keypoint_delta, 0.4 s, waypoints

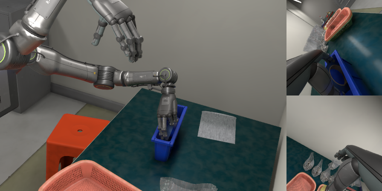R -40 434 977, 0 100 0, 87 0 -49, 114, tips 18 -13 147, 25 124 148, 5 125 149, -15 125 145, -33 123 122. L 198 1039 1453, 29 95 -9, 28 0 96, 103, tips 18 3 148, 28 -118 149, 8 -117 149, -12 -51 67, -26 -49 61. Camera 1170, 4 51 86, 100 -8 0

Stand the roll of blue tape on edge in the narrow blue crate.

R500500500501501500501501500 L499543500497499486505499513t500487501i499506501m500506500r500500500l500500500
